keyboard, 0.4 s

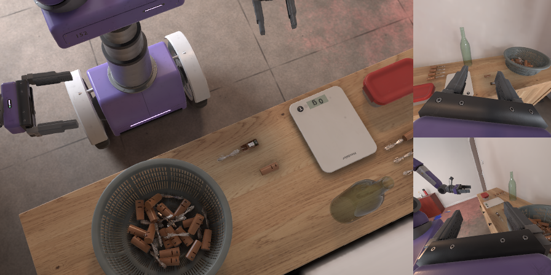R -273 833 378, 98 7 20, 19 8 -98, 94. L 173 885 593, 17 26 -95, -98 18 -12, 62. Camera 1168, 1 94 34, 100 -1 0

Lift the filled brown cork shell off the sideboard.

L> a13 f68 s61 i6 q5 j5
